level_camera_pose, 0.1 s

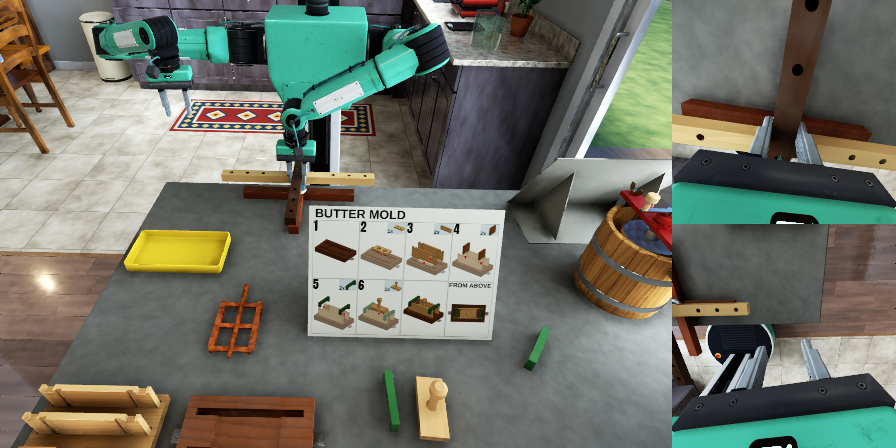R -439 503 1063, 0 100 0, -99 0 -15, 46. L -103 686 1003, -1 100 0, -100 -1 2, 30. Base. Camera 787, 1 65 76, 100 -2 0
R390626516500600500401500485046 L474672501499600500400499502030 B500500500

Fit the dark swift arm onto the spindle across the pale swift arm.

L474672501499600500400499502020
